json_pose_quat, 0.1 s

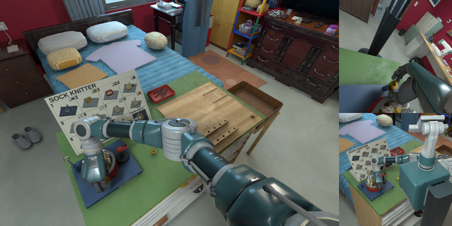R 446 116 100, 0 1 -100, -98 21 0, 30, tips 15 24 125, 24 69 126, 6 69 125, -10 41 64, -21 39 58. Base. Head -20 47. Camera 129 -29 746, 64 -23 -73, -34 -94 0
{"arm": {"position": [0.446, 0.116, 0.100], "rotation": [0.003, -0.628, 0.778, 0.001], "gripper": 0.030, "thumb": [0.015, 0.024, 0.125], "index": [0.024, 0.069, 0.126], "middle": [0.006, 0.069, 0.125], "ring": [-0.010, 0.041, 0.064], "little": [-0.021, 0.039, 0.058]}, "base": [0.000, 0.000, 0.000], "head": [-0.349, 0.821]}

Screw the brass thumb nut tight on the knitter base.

{"arm": {"rotation": [0.002, -0.627, 0.779, 0.000], "gripper": 0.023, "thumb": [0.015, 0.030, 0.125], "index": [0.024, 0.062, 0.126], "middle": [0.006, 0.064, 0.125], "ring": [-0.010, 0.041, 0.066], "little": [-0.020, 0.039, 0.059]}}
